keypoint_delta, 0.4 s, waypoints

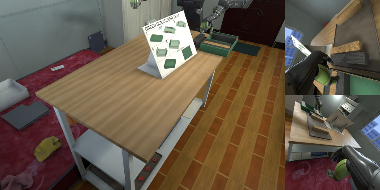R -64 457 1871, 6 99 -15, 27 -16 -95, 36, tips 15 21 124, 21 72 125, 4 72 125, -12 73 122, -27 74 109. L 471 510 1363, 2 95 -31, 100 0 8, 27, tips 15 -17 125, 15 -76 125, 7 -43 74, -10 -41 66, -22 -39 60. Base. Camera 1384, 0 63 78, 100 0 0

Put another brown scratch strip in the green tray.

R500500500499501504501499496t500499500i500500500m500500500r500501500l500500500 L468501522467500483465499529t500500500m500500500r500500500l500500499 B500500500
